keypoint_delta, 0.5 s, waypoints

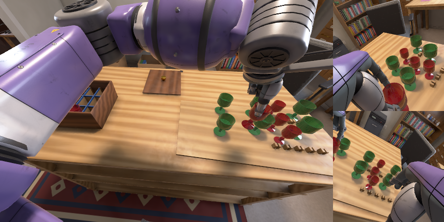R 404 165 39, 0 100 0, 34 0 94, 96, tips 15 -12 123, 21 106 124, 4 106 125, -13 107 122. L 251 232 227, 22 96 -15, -57 0 -82, 21, tips 15 -22 124, 15 -71 125, 7 -44 63, -10 -42 56. Base. Head 20 48. Camera 456, 0 74 67, 100 0 0

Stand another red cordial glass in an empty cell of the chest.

R500500500500500500500500499 L349502550522500528489500510t501487497i502514497m500500500r500499499 B500500500
